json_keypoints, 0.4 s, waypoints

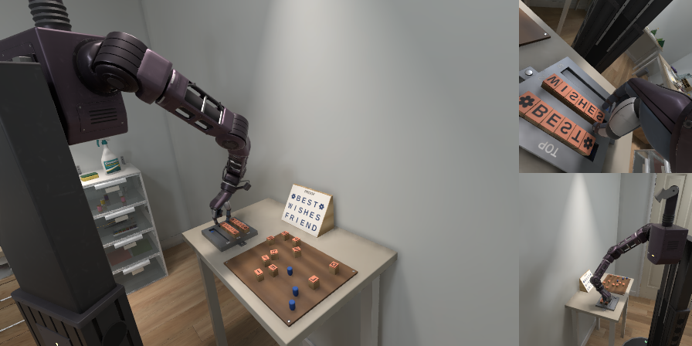R 366 -123 35, 0 0 -100, -87 50 1, 16, tips 12 19 104, 13 60 106, 5 36 60, -8 34 51, -18 33 47. Base. Camera -355 -658 491, 85 42 -30, 41 -91 -11
{"arm": {"points": [366.9, -123.5, 155.2, 382.1, -132.0, 35.2, 350.9, -114.1, 35.3], "thumb": [12.1, 19.5, 104.4], "index": [12.6, 59.8, 105.6], "middle": [5.4, 36.3, 60.5], "ring": [-8.2, 33.9, 51.4], "little": [-18.4, 33.3, 47.5]}, "base": [0.0, 0.0, 0.000]}

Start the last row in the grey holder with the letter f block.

{"arm": {"points": [310.6, -248.1, 176.9, 323.5, -260.5, 56.9, 298.0, -235.3, 57.0], "thumb": [12.3, 19.7, 104.4], "index": [12.6, 58.9, 105.5], "middle": [5.4, 36.6, 61.9], "ring": [-8.2, 34.0, 54.7], "little": [-17.8, 33.3, 49.6]}, "base": [0.1, -0.2, 0.000]}
